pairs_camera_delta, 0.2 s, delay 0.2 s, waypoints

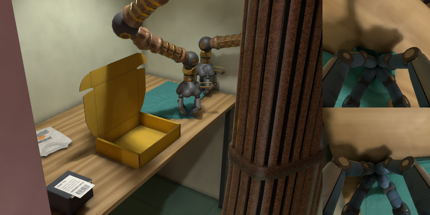R 246 -90 2062, 1 90 43, -98 9 -16, 8, tips 0 -15 173, 13 -2 171, 0 12 172, -13 -1 172. L 140 28 1820, 1 90 43, 68 31 -67, 8, tips 0 16 172, 12 1 171, -1 -12 171, -11 0 171. Base. Camera 829, -1 -90 -43

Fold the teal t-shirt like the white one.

R: position x=+0 y=+3 z=+1 grip=-8 thumb thumb_x=+0 thumb_y=+4 thumb_z=-1 index index_x=-9 index_y=+2 index_z=-3 middle middle_x=+0 middle_y=-9 middle_z=-4 ring ring_x=+9 ring_y=+1 ring_z=-4 | L: position x=+1 y=+4 z=+2 rotation rx=+0.1 ry=+0.2 rz=+0.1 grip=-8 thumb thumb_x=+0 thumb_y=-9 thumb_z=-3 index index_x=-14 index_y=-1 index_z=-7 middle middle_x=+1 middle_y=+14 middle_z=-7 ring ring_x=+13 ring_y=+0 ring_z=-7 | base forward=+0 left=+0 turn_left=+0.0
